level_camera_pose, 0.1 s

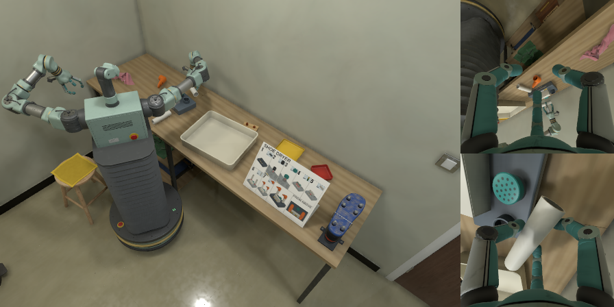R -222 1306 1792, -13 99 -11, 88 16 44, 53, tips 0 -31 147, 30 18 146, -32 18 146. L -918 1142 1515, 29 91 30, -62 -6 78, 57, tips 0 36 146, 31 -18 146, -31 -18 147. Base. Camera 1429, 4 75 66, 100 -5 0
R444826698487599489588516544053t500500500i500500500m500500500 L271786629529591530438494578057t500500500i500500500m500500500 B500500500

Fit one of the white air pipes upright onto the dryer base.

R429821695477595481592528527038t500506498i498497499m503496499 L279784634528590532449485585057i500499500m499500500
